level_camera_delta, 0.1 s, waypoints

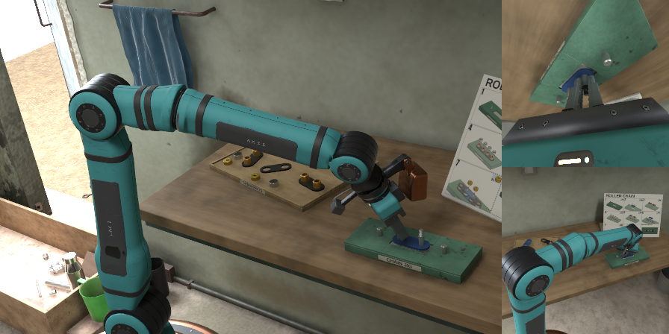R 193 899 1329, 38 92 10, -25 0 97, 11. Camera 1809, -7 46 88, 99 14 0

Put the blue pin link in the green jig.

R500507500499500499489
